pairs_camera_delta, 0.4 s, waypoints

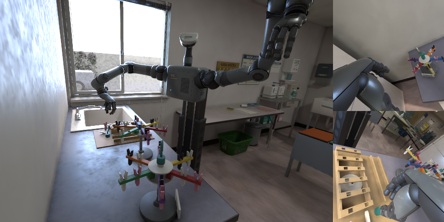R -410 7 1178, -13 97 21, 92 19 -34, 22, tips 17 27 124, 25 66 125, 6 66 124, -13 41 67. L 361 -181 538, -6 96 28, 65 -18 74, 96, tips 17 13 122, 29 -106 123, 6 -107 125, -18 -107 121. Base. Camera 535, 6 -96 -28

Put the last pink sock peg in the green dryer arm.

R: position x=-49 y=+32 z=+48 rotation rx=-1.7 ry=+11.9 rz=+2.7 grip=+1 thumb thumb_x=+0 thumb_y=+0 thumb_z=+0 index index_x=+0 index_y=+0 index_z=+0 middle middle_x=+0 middle_y=+0 middle_z=+0 ring ring_x=+0 ring_y=+0 ring_z=-1 | L: position x=+0 y=+0 z=+0 | base forward=+0 left=+0 turn_left=+0.0
